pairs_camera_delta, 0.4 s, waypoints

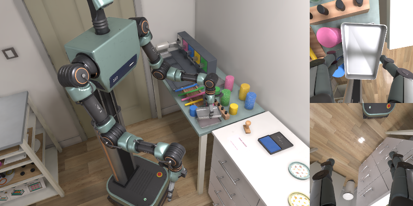R 100 375 1054, 10 74 66, 49 -62 62, 126, tips 0 -75 146, 12 74 147, -12 74 147. L 342 48 1461, 8 75 65, 8 65 -76, 85, tips 0 53 146, 12 -49 147, -12 -49 147. Base. Camera 1976, -10 -74 -66

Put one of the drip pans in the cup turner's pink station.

R: position x=+0 y=+0 z=+0 rotation rx=+0.0 ry=+0.0 rz=+0.0 | L: position x=-7 y=-39 z=+15 rotation rx=+0.4 ry=+13.2 rz=+12.4 grip=-15 thumb thumb_x=+0 thumb_y=-10 thumb_z=+0 index index_x=+0 index_y=+8 index_z=+0 middle middle_x=+0 middle_y=+8 middle_z=+0 | base forward=+0 left=+0 turn_left=+0.0
